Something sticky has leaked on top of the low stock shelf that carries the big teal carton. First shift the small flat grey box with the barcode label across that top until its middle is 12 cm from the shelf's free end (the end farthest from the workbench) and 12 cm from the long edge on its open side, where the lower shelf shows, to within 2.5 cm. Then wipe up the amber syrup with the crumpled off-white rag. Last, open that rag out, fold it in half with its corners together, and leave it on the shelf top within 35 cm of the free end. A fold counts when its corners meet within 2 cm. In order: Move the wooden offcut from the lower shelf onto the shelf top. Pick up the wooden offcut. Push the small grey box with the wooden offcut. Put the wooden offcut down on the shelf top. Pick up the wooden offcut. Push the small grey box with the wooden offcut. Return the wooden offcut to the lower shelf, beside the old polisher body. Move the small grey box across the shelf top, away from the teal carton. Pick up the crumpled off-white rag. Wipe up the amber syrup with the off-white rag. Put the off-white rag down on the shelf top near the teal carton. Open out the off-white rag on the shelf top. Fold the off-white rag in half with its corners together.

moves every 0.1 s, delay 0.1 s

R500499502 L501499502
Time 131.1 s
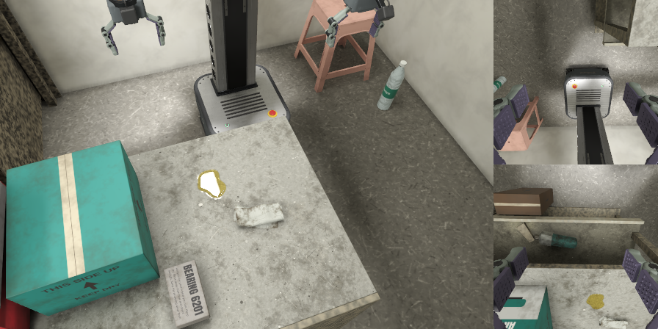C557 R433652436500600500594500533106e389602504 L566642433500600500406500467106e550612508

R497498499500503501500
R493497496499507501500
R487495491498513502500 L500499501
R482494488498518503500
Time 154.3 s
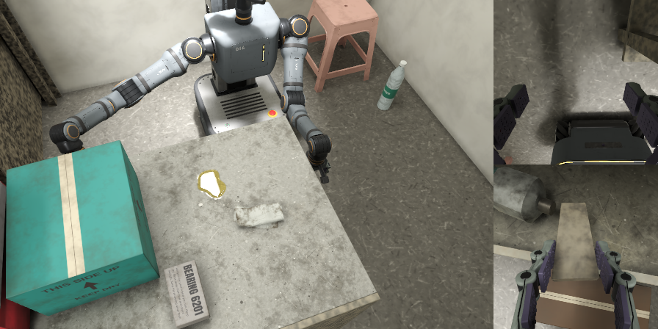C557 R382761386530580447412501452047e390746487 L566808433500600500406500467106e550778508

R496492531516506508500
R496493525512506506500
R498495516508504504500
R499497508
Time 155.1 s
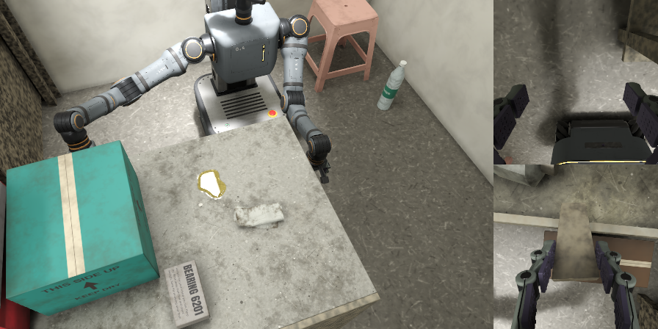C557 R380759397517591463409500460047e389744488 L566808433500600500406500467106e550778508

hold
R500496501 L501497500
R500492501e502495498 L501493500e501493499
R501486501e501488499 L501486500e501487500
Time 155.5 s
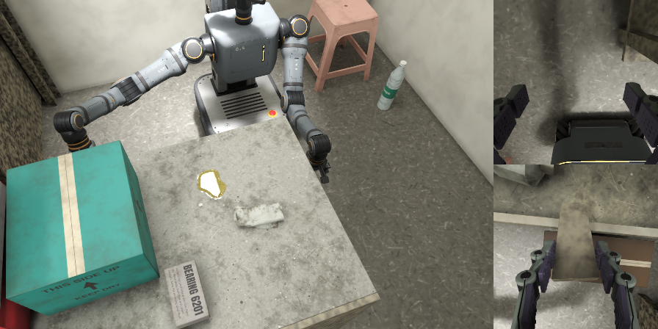C557 R380758397517591463409500460047e389744488 L566808433500600500406500467106e550778508

R501480501e500481500 L500480501e500480500
R501475501e501478499 L500476501e500476500
R500470501e503476496 L500471501e500474499
R501468501e504476495 L500469501e500473499
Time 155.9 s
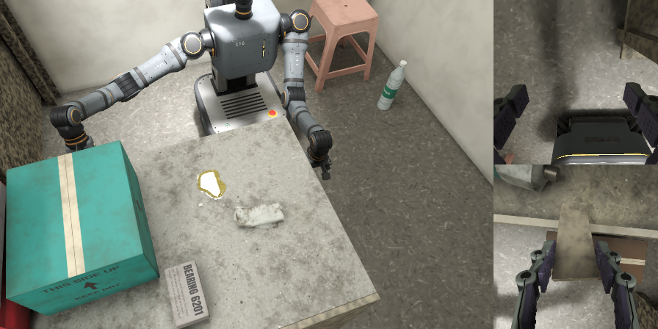C557 R380752397517591463409500460047e389739488 L566801433500600500406500467106e550773508

R501469501e504476495 L500469501e500473498
R501472501e502476497 L500473501e500474499
R500473501e501476499 L500474500e500474499
R500475502e500476500 L500476501e500475500
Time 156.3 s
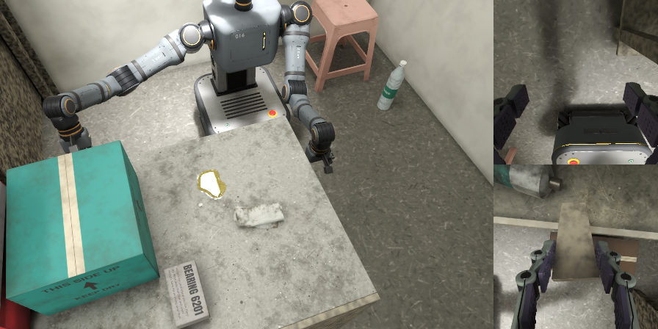C557 R380741397517591463409500460047e390730487 L566791433500600500406500467106e550763508

R500474502e501476499 L500475501e500475500
R500475501e501476499 L500476501e500475500
R501473501e502475498 L501474500e501474499
R501474501e501476499 L501474501e501474500
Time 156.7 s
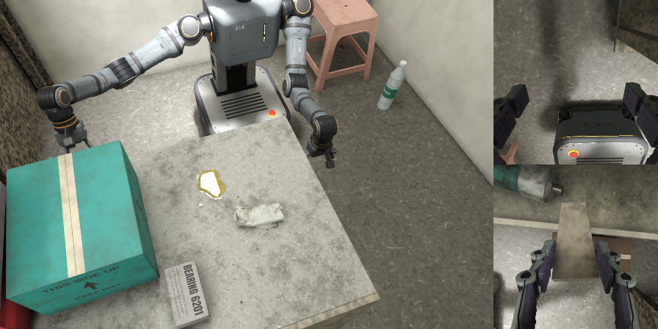C557 R380732397517591463409500460047e390721487 L566782433500600500406500467106e550754508

R501473502e501476499 L501473501e501474499
R500474502e501476499 L500475501e500475500
R500475502e501476499 L500476501e500475500
R501474501e501476499 L500475501e500475500
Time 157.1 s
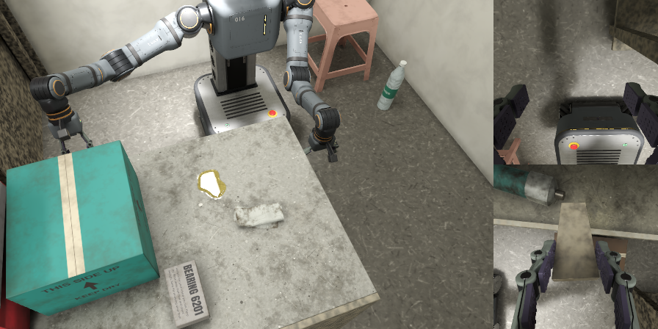C557 R380723397517591463409500460047e390712487 L566773433500600500406500467106e550745508

R501474501e501476498 L500474501e500474500
R501473501e502476498 L500473500e500474499
R500474502e501476498 L500474500e500474499
R500475502e501476499 L500475501e500475500
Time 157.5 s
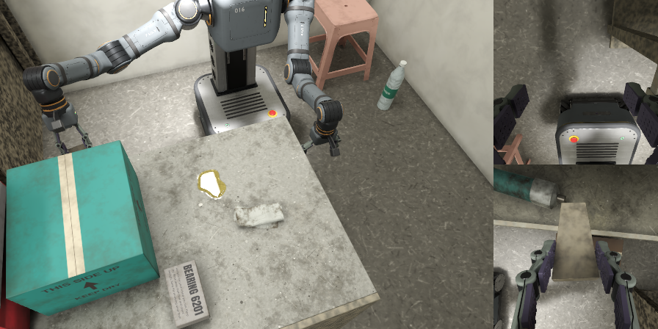C557 R380715397517591463409500460047e390703487 L566764433500600500406500467106e550737508

R501475502e501476499 L500476501e500475500
R501474501e501476498 L501475501e500475500
R501473501e502476498 L501474501e501474499
R500473502e501476498 L501474501e501474500
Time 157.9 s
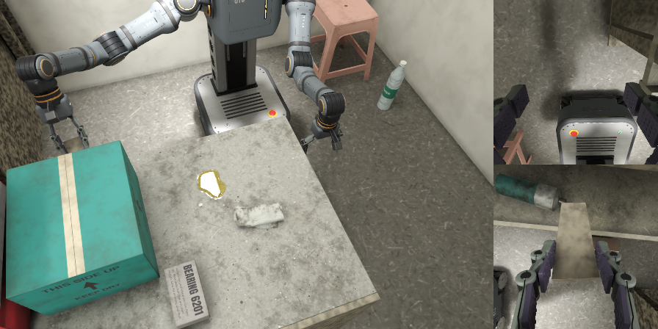C557 R380706397517591463409500460047e390694487 L566756433500600500406500467106e550728508

R501476502e500476500 L500477501e500476500
R501481502e498477503 L500482501e500477501
R501487501e499484502 L500488501e500483501
hold
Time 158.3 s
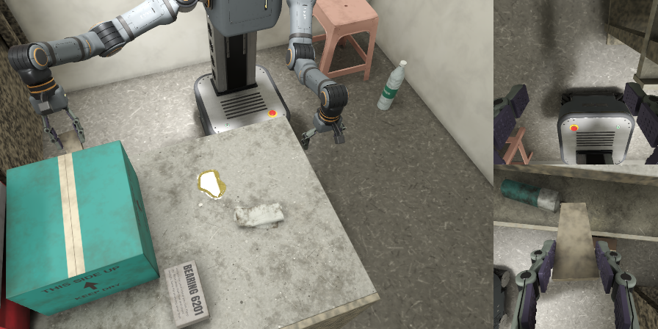C557 R380698397516591463409500460047e389685487 L566748433500600500406500467106e550719508

hold
hold
hold
hold
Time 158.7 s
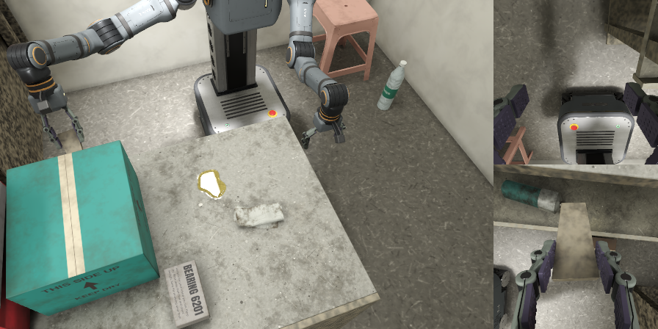C557 R380698397517591463409500460047e389683488 L566748433500600500406500467106e550717508

R512491503499497501500
R525483503497493501500 L500498501
R541474506496489502500
R551470509495487502500 L501498501
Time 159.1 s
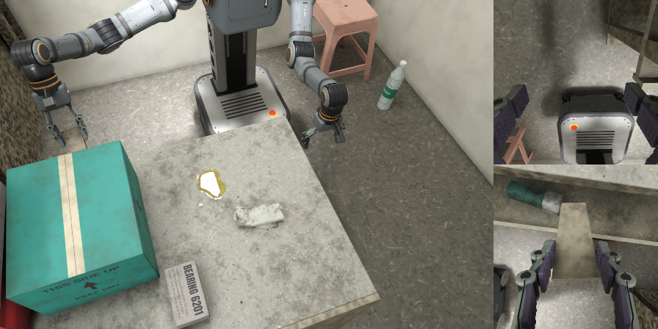C557 R385695397517591462411498455047e389683488 L566747433500600500406500467106e550717508

R557470513495485502500
R559472516496484502500
R559476520496484503500
R560480522496484503500
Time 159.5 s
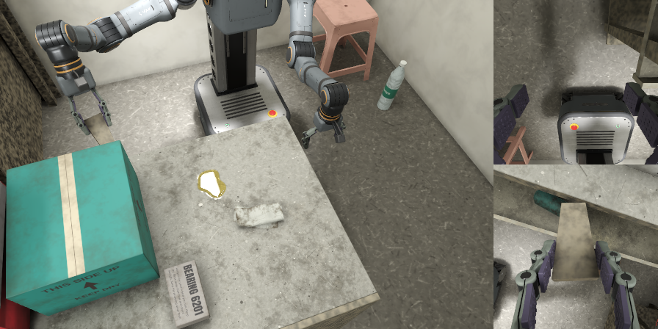C557 R405685401521589460420492440047e388683489 L566747433500600500406500467106e550717508

R560484525495484504500
R561487526495484504500
R561491525494484505500
R563494523493485504500
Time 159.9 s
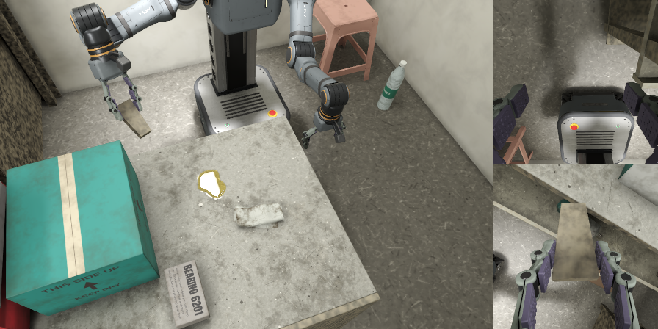C557 R426680410523588459433484427047e388683489 L566747433500600500406500467106e550717508

R564496517490487503500
R565496511487489501500
R566494504484492498500
R566492499482495494500
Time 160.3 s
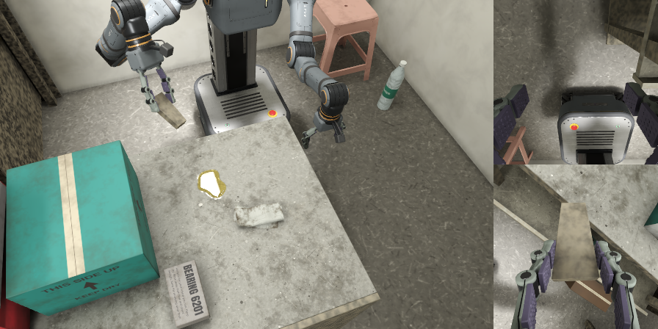C557 R448679415526583451446471421047e395691483 L566747433500600500406500467106e550717508

R566490495482499490500
R566489493483502486500
R566493493487504483500
R566499495492506481500
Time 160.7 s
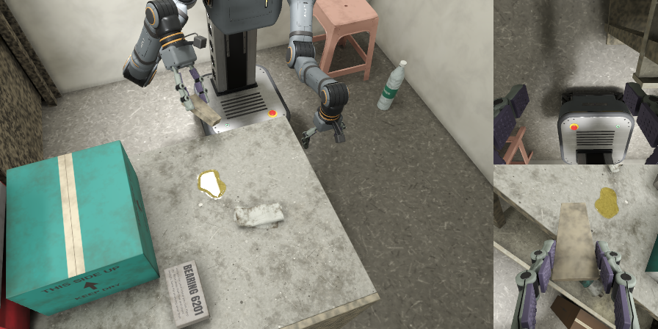C557 R472676413536567436442462428047e414705474 L566747433500600500406500467106e550717508

R564509499499507480500
R562518503504507481500
R559526508510507483500
R555531511513507485500
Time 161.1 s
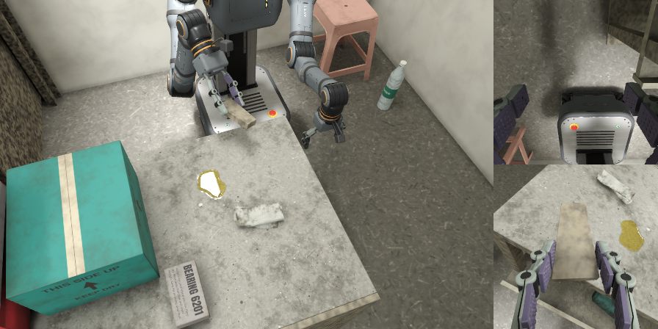C557 R494680412545557432429477434047e446720475 L566747433500600500406500467106e550717508

R547529514514506488500
R537524513512504491500
R522514510
R510506505504501498500
